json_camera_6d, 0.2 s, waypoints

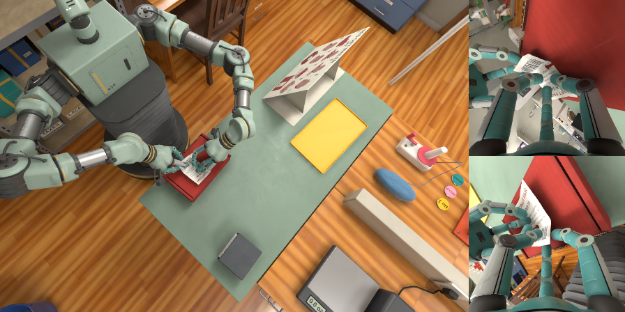R -201 30 979, 49 23 84, -82 -20 53, 20, tips 0 -17 147, 15 9 146, -17 9 147. L -137 38 991, -69 56 45, 48 -10 87, 15, tips 0 15 146, 13 -8 146, -13 -8 147. Base. Camera 1919, 10 -29 -95
{"right": {"position": [-0.201, 0.030, 0.979], "rotation": [-0.290, 0.953, -0.088, -0.825, -0.203, 0.528], "gripper": 0.020, "thumb": [0.000, -0.017, 0.147], "index": [0.015, 0.009, 0.146], "middle": [-0.017, 0.009, 0.147]}, "left": {"position": [-0.137, 0.038, 0.991], "rotation": [-0.533, -0.822, 0.200, 0.484, -0.103, 0.869], "gripper": 0.015, "thumb": [0.000, 0.015, 0.146], "index": [0.013, -0.008, 0.146], "middle": [-0.013, -0.008, 0.147]}, "base": [0.000, 0.000, 0.000]}

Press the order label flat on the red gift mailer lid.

{"right": {"position": [-0.224, 0.028, 0.970], "rotation": [-0.290, 0.953, -0.087, -0.826, -0.203, 0.526], "gripper": 0.030, "thumb": [0.000, -0.025, 0.146], "index": [0.022, 0.013, 0.147], "middle": [-0.023, 0.013, 0.147]}, "left": {"position": [-0.137, 0.039, 0.995], "rotation": [-0.533, -0.822, 0.197, 0.485, -0.106, 0.868], "gripper": 0.022, "thumb": [0.000, 0.025, 0.150], "index": [0.014, -0.008, 0.147], "middle": [-0.013, -0.007, 0.147]}, "base": [0.000, 0.000, 0.000]}
